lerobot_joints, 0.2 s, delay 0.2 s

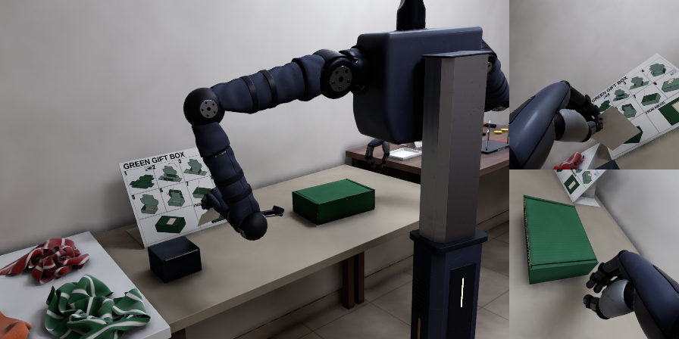R joints 38 56 -60 94 93 -45 -34, 486 -215 137, -11 14 -98, 57 82 5, 9, tips 15 35 124, 21 59 125, 4 59 125, -13 60 121, -28 62 109. L joints 11 85 -107 105 99 104 -18, 260 497 189, 83 17 -53, -52 -10 -85, 0, tips 16 -44 124, 21 -55 125, 4 -54 126, -12 -50 120, -27 -51 109. Torso joints 830. Base. Camera -951 813 658, 90 -33 -28, -36 -93 -7
{"right_j1.pos": 38.4, "right_j2.pos": 55.9, "right_j3.pos": -60.3, "right_j4.pos": 94.0, "right_j5.pos": 92.8, "right_j6.pos": -45.3, "right_j7.pos": -34.3, "right_grip.pos": 10, "right_thumb_x.pos": 15.0, "right_thumb_y.pos": 34.7, "right_thumb_z.pos": 124.2, "right_index_x.pos": 20.8, "right_index_y.pos": 59.0, "right_index_z.pos": 125.4, "right_middle_x.pos": 4.2, "right_middle_y.pos": 59.2, "right_middle_z.pos": 125.4, "right_ring_x.pos": -12.6, "right_ring_y.pos": 60.2, "right_ring_z.pos": 121.4, "right_little_x.pos": -27.7, "right_little_y.pos": 62.0, "right_little_z.pos": 109.2, "left_j1.pos": 11.1, "left_j2.pos": 84.9, "left_j3.pos": -107.1, "left_j4.pos": 104.6, "left_j5.pos": 98.9, "left_j6.pos": 104.3, "left_j7.pos": -18.5, "left_grip.pos": 0, "left_thumb_x.pos": 15.5, "left_thumb_y.pos": -43.6, "left_thumb_z.pos": 124.1, "left_index_x.pos": 21.2, "left_index_y.pos": -54.9, "left_index_z.pos": 125.2, "left_middle_x.pos": 3.7, "left_middle_y.pos": -53.6, "left_middle_z.pos": 125.8, "left_ring_x.pos": -11.9, "left_ring_y.pos": -49.7, "left_ring_z.pos": 120.5, "left_little_x.pos": -27.3, "left_little_y.pos": -51.0, "left_little_z.pos": 109.4, "t1.pos": 829.9, "forward.pos": 0.0, "left.pos": 0.0, "turn_left.pos": 0.0}

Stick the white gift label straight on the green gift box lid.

{"right_j1.pos": 38.4, "right_j2.pos": 55.9, "right_j3.pos": -60.3, "right_j4.pos": 94.0, "right_j5.pos": 92.9, "right_j6.pos": -45.3, "right_j7.pos": -34.3, "right_grip.pos": 10, "right_thumb_x.pos": 14.5, "right_thumb_y.pos": 34.5, "right_thumb_z.pos": 124.4, "right_index_x.pos": 20.8, "right_index_y.pos": 59.1, "right_index_z.pos": 125.4, "right_middle_x.pos": 4.2, "right_middle_y.pos": 59.4, "right_middle_z.pos": 125.5, "right_ring_x.pos": -12.6, "right_ring_y.pos": 60.2, "right_ring_z.pos": 121.4, "right_little_x.pos": -27.7, "right_little_y.pos": 61.9, "right_little_z.pos": 109.3, "left_j1.pos": 14.5, "left_j2.pos": 78.5, "left_j3.pos": -105.2, "left_j4.pos": 114.6, "left_j5.pos": 97.7, "left_j6.pos": 102.1, "left_j7.pos": -35.7, "left_grip.pos": 0, "left_thumb_x.pos": 16.3, "left_thumb_y.pos": -54.2, "left_thumb_z.pos": 120.4, "left_index_x.pos": 20.4, "left_index_y.pos": -46.6, "left_index_z.pos": 122.4, "left_middle_x.pos": 4.3, "left_middle_y.pos": -49.1, "left_middle_z.pos": 122.8, "left_ring_x.pos": -11.9, "left_ring_y.pos": -50.3, "left_ring_z.pos": 120.5, "left_little_x.pos": -27.3, "left_little_y.pos": -50.9, "left_little_z.pos": 109.4, "t1.pos": 829.6, "forward.pos": 0.0, "left.pos": 0.0, "turn_left.pos": 0.0}
